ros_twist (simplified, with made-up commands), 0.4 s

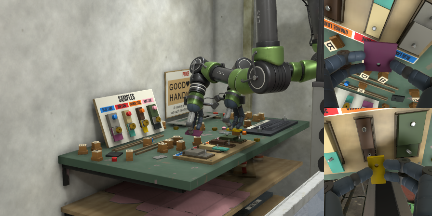R 266 11 75, 1 -1 -100, -1 -100 1, 17, tips 0 -17 129, 12 17 130, -12 17 131. L 363 148 80, 15 -8 -99, -27 96 -12, 39, tips 0 28 129, 12 -28 131, -12 -28 131. Base. Camera -499 1587 435, 56 -81 -16, -82 -57 -1

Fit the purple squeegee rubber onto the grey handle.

right_twist: {linear: {x: -0.010, y: 0.015, z: -0.027}, angular: {x: 0.00, y: 0.00, z: 0.03}}
right_gripper: {position: 0.002}
right_thumb: {thumb_x: 0.000, thumb_y: 0.000, thumb_z: 0.000}
right_index: {index_x: 0.000, index_y: 0.000, index_z: 0.000}
right_middle: {middle_x: 0.000, middle_y: 0.000, middle_z: 0.000}
left_twist: {linear: {x: -0.090, y: 0.099, z: -0.043}, angular: {x: 0.14, y: 0.22, z: -0.46}}
left_gripper: {position: 0.024}
left_thumb: {thumb_x: 0.000, thumb_y: 0.000, thumb_z: 0.000}
left_index: {index_x: 0.000, index_y: 0.000, index_z: 0.000}
left_middle: {middle_x: 0.000, middle_y: 0.000, middle_z: 0.000}
cmd_vel: {linear: {x: 0.000, y: 0.000}, angular: {z: 0.000}}
